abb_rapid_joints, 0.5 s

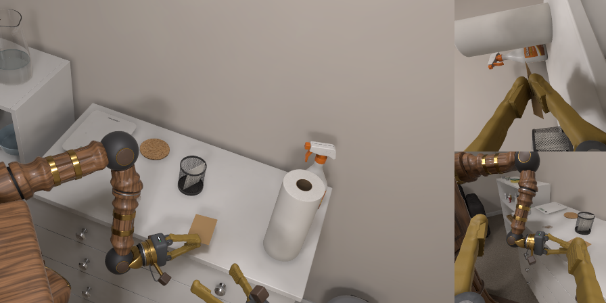R joints 129 18 11 89 -122 87 -120, 464 -85 271, -26 96 -7, 93 23 -30, 100. L joints 100 8 22 114 -6 100 71, 535 145 70, 100 -4 -2, -2 -9 -100, 0. Torso joints 354. Camera 107 -564 1212, 40 60 -69, 89 -43 15
T_ROB_R: MoveAbsJ [128.6,17.6,11.1,89.5,-121.9,86.8,-120.1], vmax, fine, tool0;
T_ROB_R: g_MoveTo 100.0;
T_ROB_L: MoveAbsJ [100.2,7.9,22.1,113.9,-5.5,100.5,71.0], vmax, fine, tool0;
T_ROB_L: g_MoveTo 0.0;
Set_torso [353.8];

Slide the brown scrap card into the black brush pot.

T_ROB_R: MoveAbsJ [128.5,17.6,11.1,89.5,-121.9,86.8,-120.1], vmax, fine, tool0;
T_ROB_L: MoveAbsJ [111.7,21.2,31.1,120.7,4.6,90.7,79.9], vmax, fine, tool0;
